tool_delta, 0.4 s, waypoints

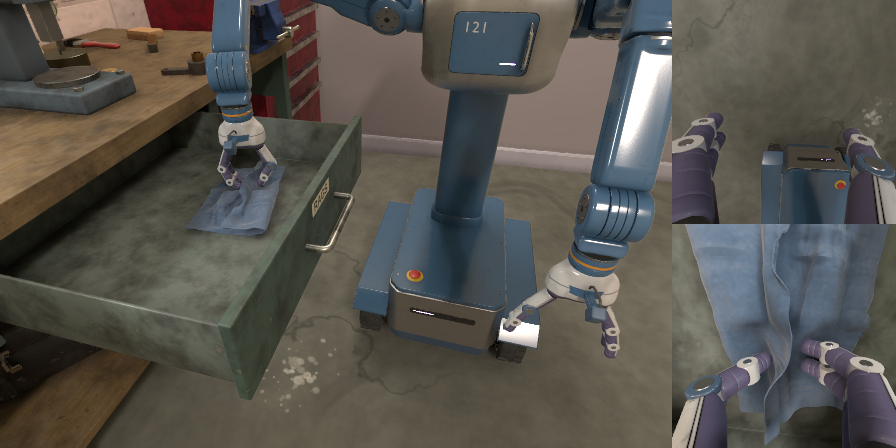R -197 442 768, 2 100 1, -100 2 7, 30, tips 0 -21 142, 12 26 144, -12 26 144. L 352 546 427, -2 100 -5, -96 -1 30, 126, tips 0 75 145, 12 -74 147, -12 -74 147. Camera 1085, -2 59 81, 100 3 0

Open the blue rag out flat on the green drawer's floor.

R502494500500500500481t500507502i500488501m500488501 L500500500500500500500
